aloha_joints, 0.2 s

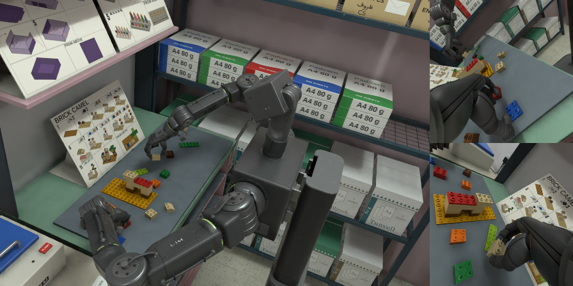R joints 106 55 -121 113 72 -37 33, 519 -170 109, 0 -1 -100, 81 58 0, 27, tips 13 19 104, 19 58 105, 5 58 105, -8 36 47, -18 35 43. L joints 68 63 -82 106 108 -59 -58, 441 198 56, 0 0 -100, 1 100 0, 26, tips 13 -13 91, 13 -66 91, 5 -36 62, -9 -34 55, -17 -33 50. Torso joints 740. Base. Camera -49 920 1024, 24 -80 -56, -92 -38 14
[1.191, 1.102, -1.435, 1.854, 1.893, -1.027, -1.019, 0.32, 0.013, -0.013, 0.091, 0.013, -0.066, 0.091, 0.005, -0.036, 0.062, -0.009, -0.034, 0.055, -0.017, -0.033, 0.050, 1.859, 0.954, -2.106, 1.974, 1.251, -0.650, 0.569, 0.33, 0.013, 0.019, 0.104, 0.019, 0.058, 0.105, 0.005, 0.058, 0.105, -0.008, 0.036, 0.047, -0.018, 0.035, 0.043, 0.740, 0.000, 0.000, 0.000]

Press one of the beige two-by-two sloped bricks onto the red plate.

[1.191, 1.102, -1.435, 1.855, 1.894, -1.026, -1.019, 0.33, 0.013, -0.013, 0.091, 0.013, -0.066, 0.091, 0.005, -0.036, 0.062, -0.009, -0.033, 0.055, -0.018, -0.033, 0.050, 1.860, 0.914, -2.087, 1.956, 1.459, -0.604, 0.267, 0.14, 0.015, 0.040, 0.098, 0.018, 0.047, 0.102, 0.005, 0.049, 0.102, -0.009, 0.036, 0.047, -0.018, 0.035, 0.043, 0.740, 0.000, 0.000, 0.000]
